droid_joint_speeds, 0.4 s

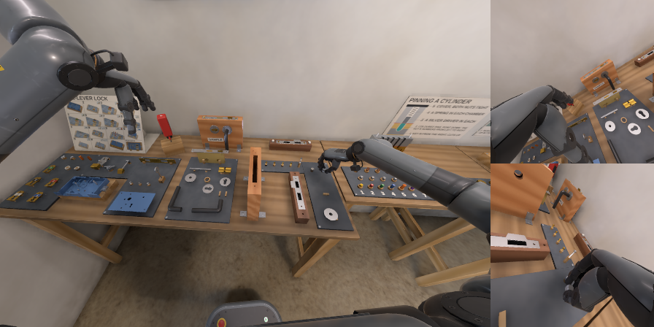R joints 30 76 -40 88 97 -40 -28, 613 -405 65, 6 3 -100, 83 56 7, 8, tips 17 32 123, 24 58 125, 6 55 124, -13 41 60. L joints 50 73 -18 123 70 -96 50, 553 247 389, 0 0 -100, -100 0 0, 96, tips 17 13 122, 29 -106 123, 6 -107 125, -18 -107 121. Torso joints 706. Base. Camera 131 -6 614, 70 -5 -71, -7 -100 0

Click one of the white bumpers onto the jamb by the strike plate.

[-0.26, 0.18, 0.22, 0.40, 0.40, -0.22, -0.64, 1.00, -0.002, 0.003, -0.001, 0.000, -0.003, 0.000, 0.000, -0.002, 0.000, 0.000, 0.003, -0.003, 0.00, 0.00, 0.00, 0.00, 0.00, 0.00, 0.00, 0.00, 0.000, 0.000, 0.000, 0.000, 0.000, 0.000, 0.000, 0.000, 0.000, 0.000, 0.000, 0.000, 0.000, 0.000, 0.000, 0.000]
